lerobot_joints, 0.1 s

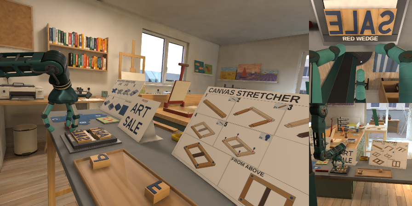R joints -10 -8 106 40 -93 98, 318 115 73, 0 0 -100, 11 -99 0, 63, tips 0 -40 152, 34 20 153, -34 20 153. Torso joints 834. Base. Camera 635 -498 271, 4 99 -14, 100 -3 7
{"j1.pos": -10.4, "j2.pos": -8.4, "j3.pos": 105.8, "j4.pos": 39.9, "j5.pos": -93.0, "j6.pos": 97.6, "grip.pos": 43, "thumb_x.pos": 0.0, "thumb_y.pos": -39.8, "thumb_z.pos": 152.1, "index_x.pos": 34.3, "index_y.pos": 19.8, "index_z.pos": 152.9, "middle_x.pos": -34.4, "middle_y.pos": 19.9, "middle_z.pos": 152.8, "t1.pos": 833.9, "forward.pos": 0.0, "left.pos": 0.0, "turn_left.pos": 0.0}

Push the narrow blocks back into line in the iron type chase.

{"j1.pos": -10.7, "j2.pos": -8.2, "j3.pos": 103.4, "j4.pos": 39.7, "j5.pos": -91.3, "j6.pos": 96.4, "grip.pos": 42, "thumb_x.pos": 0.0, "thumb_y.pos": -39.1, "thumb_z.pos": 152.9, "index_x.pos": 34.5, "index_y.pos": 19.8, "index_z.pos": 152.8, "middle_x.pos": -34.0, "middle_y.pos": 19.9, "middle_z.pos": 152.8, "t1.pos": 833.9, "forward.pos": -0.2, "left.pos": 0.0, "turn_left.pos": 0.0}
